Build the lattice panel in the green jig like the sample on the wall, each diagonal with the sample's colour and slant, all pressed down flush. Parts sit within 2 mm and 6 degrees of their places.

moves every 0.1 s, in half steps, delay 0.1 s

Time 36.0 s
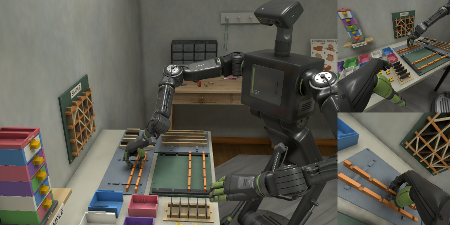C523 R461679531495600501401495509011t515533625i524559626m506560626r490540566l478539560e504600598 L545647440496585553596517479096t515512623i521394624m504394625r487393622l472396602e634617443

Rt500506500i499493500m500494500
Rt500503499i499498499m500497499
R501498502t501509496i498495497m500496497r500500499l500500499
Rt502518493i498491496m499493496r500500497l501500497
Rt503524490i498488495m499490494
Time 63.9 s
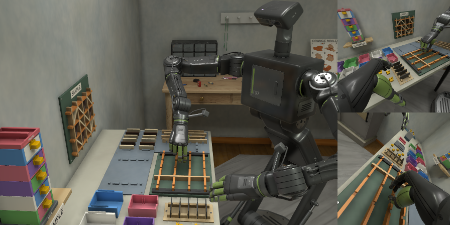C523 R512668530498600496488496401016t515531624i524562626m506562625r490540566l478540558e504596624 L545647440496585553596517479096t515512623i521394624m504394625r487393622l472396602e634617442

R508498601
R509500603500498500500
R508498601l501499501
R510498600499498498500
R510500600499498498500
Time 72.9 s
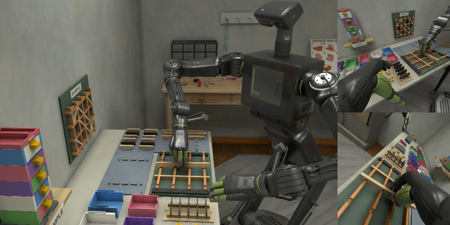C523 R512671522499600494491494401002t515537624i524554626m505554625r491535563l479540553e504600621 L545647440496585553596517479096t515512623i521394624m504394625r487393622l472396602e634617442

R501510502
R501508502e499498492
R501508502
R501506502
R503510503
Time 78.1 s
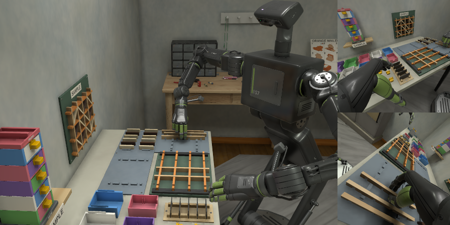C523 R515678598498600495492494400016t515532624i523562625m506562625r490540566l479539560e548594681 L545647440496585553596517479096t515512623i521394624m504394625r487393622l472396602e634617443

hold
hold
Rt500504500i500495500m500495500
hold
Rt500504500i500495500m500495500
Rt500504500i500495500m500495500
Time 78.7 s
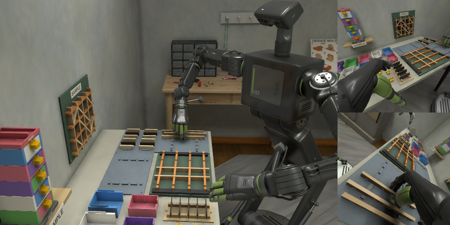C523 R515679598498600495492494400008t515535624i524558625m506558625r490540566l479539560e547594681 L545647440496585553596517479096t515512623i521394624m504394625r487393622l472396602e634617443

Ri500495500m500495500
Rt500503499i500498499m500498499
Rt501512496i499495497m499496497r500500498l500500498
Rt502520492i498492496m499492495r500500497l501500497
Rt502522491i498490496m499490495
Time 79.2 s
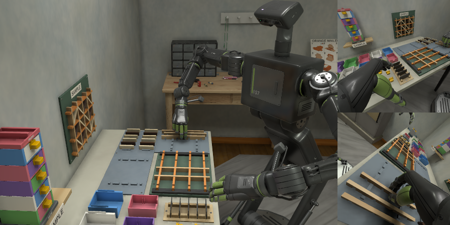C523 R515679598498600495492494400004t515537624i524555625m506556625r490540565l479539559e547594681 L545647440496585553596517479096t515512623i521394624m504394625r487393622l472396602e634617443

Ri497489496r500500497l501501497
Rr500500497
Rr500500497l500500498
Rr500500497l500500498
Rr500497500
hold
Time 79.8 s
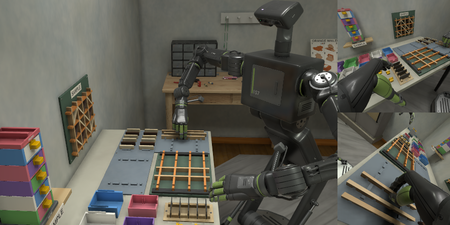C523 R515679598498600495492494400003t515538624i523555625m506555625r491540559l479540554e547594681 L545647440496585553596517479096t515512623i521394624m504394625r487393622l472396602e634617443

hold
Rr500498502
hold
Rr500498502
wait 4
R500490500
R501480502
R503468501e522506509
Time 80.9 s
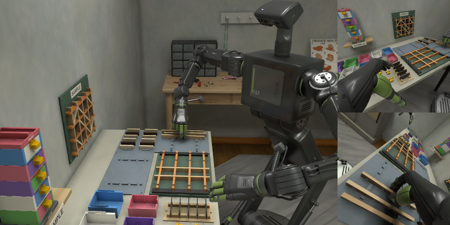C523 R515678598498600495492494400003t515538624i523555625m506555625r491535563l479540554e548594681 L545647440496585553596517479096t515512623i521394624m504394625r487393622l472396602e634617443

R503460497
R501462478
R499468456
R497480427
R497490408500502500500
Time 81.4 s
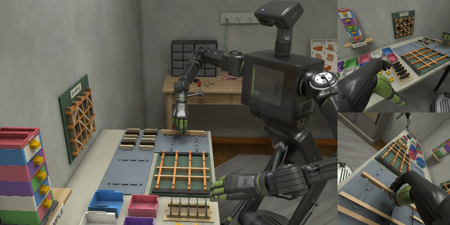C523 R515669591498600495492494400003t515538624i523555625m506555625r491535563l479540554e548594681 L545647440496585553596517479096t515512623i521394624m504394625r487393622l472396602e634617442

R498496399
R500496398
R500496400e413498416
R499498401
R496498400498502501500
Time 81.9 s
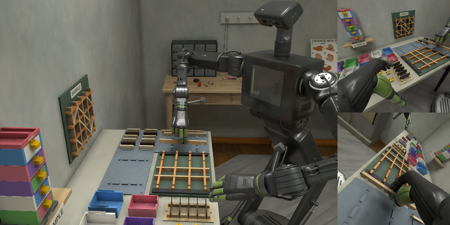C523 R514668563498600495492495400003t515538624i523555625m506555625r491535563l479540554e524594663 L545647440497585553596517479096t515512623i521394624m504394625r487393622l472396602e634617442

R499498401
R499500413
R500504428
R500508451498502501500
R500510470
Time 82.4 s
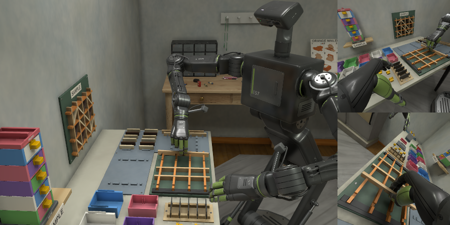C523 R513669539498600494491494401003t515538624i523555625m506555625r491535563l479540554e509597639 L545647440496585553596517479096t515512623i521394624m504394625r487393622l472396602e634617442

R500506489
hold
R501498502
hold
R501500502
R501504504499498498500
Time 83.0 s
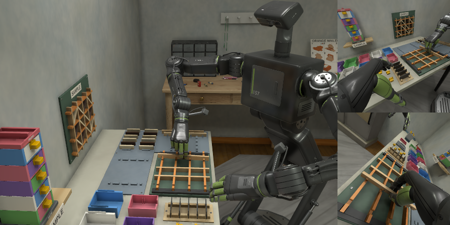C523 R513670537498600494490494401003t515538624i523555625m506555625r491535563l479540554e507599635 L545647440496585553596517479096t515512623i521394624m504394625r487393622l472396602e634617442

R499508504499494496500
R499508504497494497500
R499508503497496499500
R501510502e497496492
R503510501e497498492
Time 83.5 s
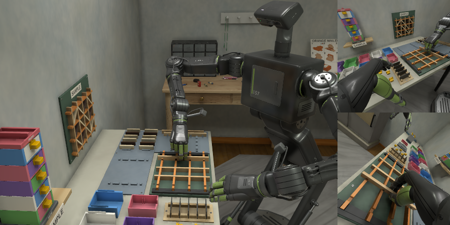C523 R513673537500600492493492401003t515538624i523555625m506555625r491535563l479540554e508599635 L545647440496585553596517479096t515512623i521394624m504394625r487393622l472396602e634617442

R503508501
R503508501
R501508502
R501510502
R501510502
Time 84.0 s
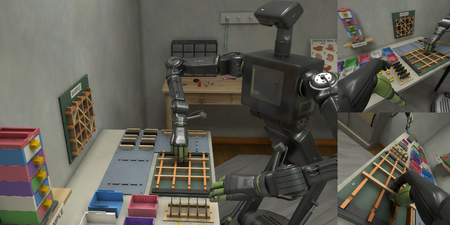C523 R513676537500600492494492400003t515538624i523555625m506555625r491535563l479540554e507599634 L545647440496585553596517479096t515512623i521394624m504394625r487393622l472396602e634617442

R503506501
hold
hold
Rt501510497i499494498m500495498
R501498502t500499500i500499500m500499500
R501496502t500498500i500502500m500502500
